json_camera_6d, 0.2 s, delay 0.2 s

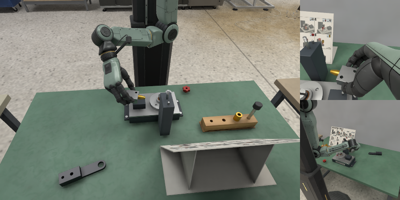R -81 -23 712, 49 65 57, -15 72 -68, 44, tips 18 24 149, 30 87 150, 8 88 150, -13 51 67. Base. Camera 677, 2 -68 -73
{"arm": {"position": [-0.081, -0.023, 0.712], "rotation": [0.856, -0.247, -0.454, -0.155, 0.716, -0.681], "gripper": 0.044, "thumb": [0.018, 0.024, 0.149], "index": [0.030, 0.087, 0.150], "middle": [0.008, 0.088, 0.150], "ring": [-0.013, 0.051, 0.067]}, "base": [0.000, 0.000, 0.000]}

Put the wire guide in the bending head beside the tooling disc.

{"arm": {"position": [-0.060, -0.038, 0.744], "rotation": [0.859, -0.390, -0.332, 0.070, 0.731, -0.679], "gripper": 0.029, "thumb": [0.021, 0.052, 0.142], "index": [0.029, 0.073, 0.147], "middle": [0.008, 0.074, 0.146], "ring": [-0.013, 0.051, 0.068]}, "base": [0.000, 0.000, 0.000]}
